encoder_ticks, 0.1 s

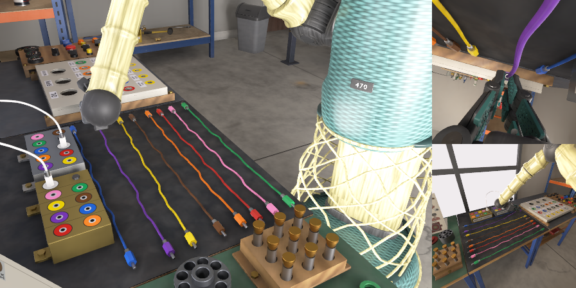R joints 129 27 9 98 -80 -91 -25, 671 -553 62, -39 -80 -46, 89 -45 1, 8. Torso joints 475. Base. Camera 1183 324 531, -66 -56 -51, -65 76 0
3520,2352,2151,3161,1141,1008,1763,8,475,0,0,2048

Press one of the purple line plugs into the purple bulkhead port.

3559,2383,2175,3132,1199,1001,1730,0,476,0,0,2048
